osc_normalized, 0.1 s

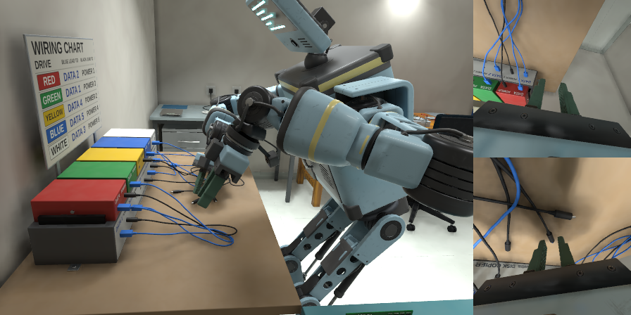R 461 29 836, 34 35 -87, -70 71 1, 23. L 451 391 1003, 49 1 -87, 0 100 1, 28. Base. Camera 458 948 1288, -11 -93 -34, -99 10 5

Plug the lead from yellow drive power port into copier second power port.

[0.012, 0.004, -0.014, 0.000, -0.007, 0.015, 0.58, 0.000, 0.000, 0.000, 0.000, 0.000, 0.000, 0.50, 0.000, 0.000, 0.000]
